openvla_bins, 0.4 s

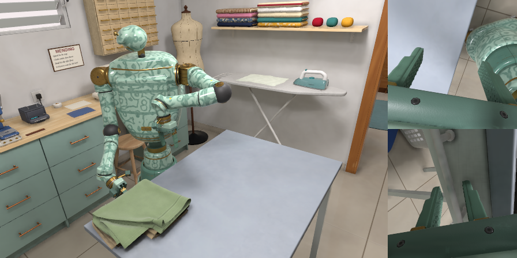R -295 351 1264, 71 63 -31, 31 -68 -66, 30. L -120 75 1328, 16 92 35, -77 -10 63, 80. Base. Camera 1598, -5 -90 -43

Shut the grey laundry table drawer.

109 111 136 128 128 129 76 128 128 128 128 128 128 185 128 128 128
